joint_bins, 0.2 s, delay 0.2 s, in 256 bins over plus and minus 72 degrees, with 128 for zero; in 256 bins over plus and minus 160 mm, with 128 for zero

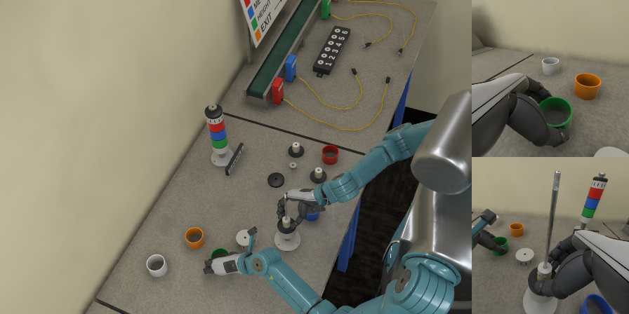R joints 37 21 -66 113 0 -78 105, 451 5 119, 20 51 -83, 93 -37 0, 32, tips 15 23 125, 21 70 125, 4 70 126. L joints 27 11 -29 74 -12 -49 96, 609 166 27, 45 -42 -79, -69 -73 0, 52, tips 15 -13 124, 21 -81 125, 4 -81 125. Torso joints 409. Base. Camera 85 775 1554, 34 -51 -79, -89 -44 -10

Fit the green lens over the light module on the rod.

127 136 131 138 131 125 128 100 128 128 128 128 128 128 128 128 128 129 132 126 139 134 118 125 99 128 128 128 128 128 128 128 128 128 128 128 128 128
